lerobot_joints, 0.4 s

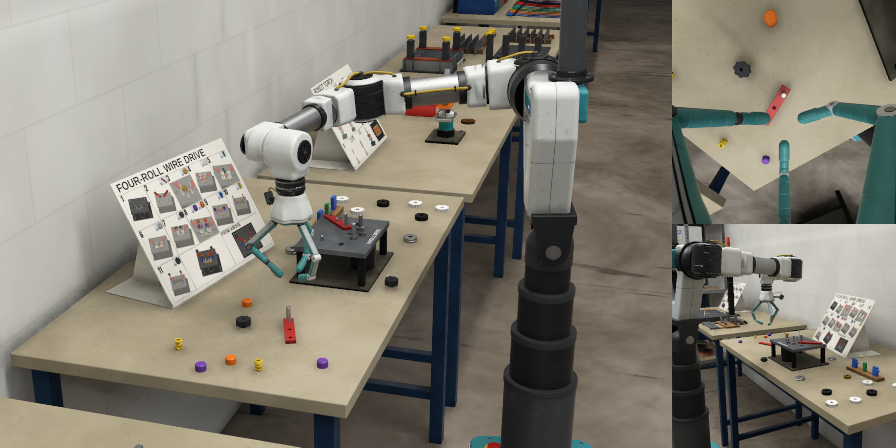R joints 86 2 -92 67 -94 86 53, 534 148 97, -1 0 -100, -98 -21 1, 41, tips 0 -27 167, 23 13 168, -23 14 167. Torso joints 365. Base. Camera 264 1995 927, 9 -93 -35, -100 -10 -1
{"j1.pos": 86.4, "j2.pos": 2.4, "j3.pos": -91.9, "j4.pos": 66.9, "j5.pos": -93.8, "j6.pos": 86.2, "j7.pos": 52.9, "grip.pos": 24, "thumb_x.pos": 0.0, "thumb_y.pos": -26.8, "thumb_z.pos": 167.3, "index_x.pos": 23.4, "index_y.pos": 13.3, "index_z.pos": 167.7, "middle_x.pos": -23.5, "middle_y.pos": 13.8, "middle_z.pos": 167.4, "t1.pos": 365.3, "forward.pos": 0.0, "left.pos": 0.0, "turn_left.pos": 0.0}

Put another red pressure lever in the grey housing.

{"j1.pos": 83.6, "j2.pos": -1.3, "j3.pos": -93.4, "j4.pos": 61.9, "j5.pos": -95.8, "j6.pos": 83.3, "j7.pos": 53.2, "grip.pos": 23, "thumb_x.pos": 0.0, "thumb_y.pos": -27.5, "thumb_z.pos": 168.0, "index_x.pos": 23.4, "index_y.pos": 13.2, "index_z.pos": 167.8, "middle_x.pos": -22.8, "middle_y.pos": 13.8, "middle_z.pos": 167.5, "t1.pos": 365.3, "forward.pos": 0.0, "left.pos": 0.0, "turn_left.pos": 0.0}
